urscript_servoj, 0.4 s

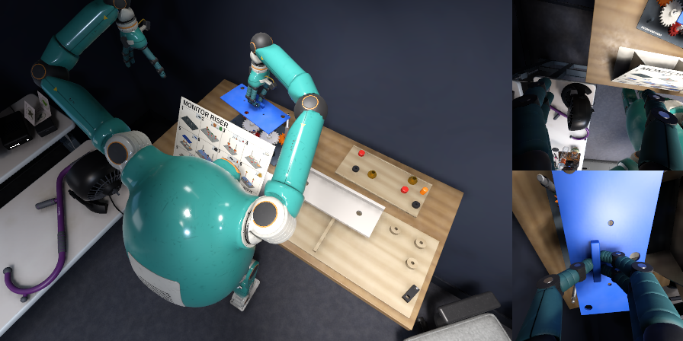R joints 117 24 -78 60 -69 95 78, 501 60 1064, -9 4 -100, -96 28 10, 6, tips 0 -14 144, 12 9 146, -12 9 146. L joints 148 104 -102 104 -61 115 -58, 332 410 1216, -1 -1 -100, 0 -100 1, 126, tips 0 75 145, 12 -74 147, -12 -74 147. Torso joints 466. Base. Camera -220 -358 1876, 46 28 -84, 48 -88 -3
servoj([2.0460, 0.4110, -1.3689, 1.0413, -1.2066, 1.6538, 1.3592]) # right
rq_move(244) # right
set_thumb([0.000, -0.014, 0.144]) # right
set_index([0.012, 0.009, 0.146]) # right
set_middle([-0.012, 0.009, 0.146]) # right
servoj([2.5893, 1.8206, -1.7803, 1.8099, -1.0634, 2.0050, -1.0160]) # left
rq_move(0) # left
set_thumb([0.000, 0.075, 0.145]) # left
set_index([0.012, -0.074, 0.147]) # left
set_middle([-0.012, -0.074, 0.147]) # left
set_torso([0.466])
set_base([0.000, 0.000, 0.0000])

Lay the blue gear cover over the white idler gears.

servoj([2.0484, 0.3760, -1.3825, 0.9340, -1.2342, 1.6602, 1.2749]) # right
rq_move(255) # right
set_thumb([0.000, 0.012, 0.129]) # right
set_index([0.012, -0.014, 0.133]) # right
set_middle([-0.012, -0.015, 0.133]) # right
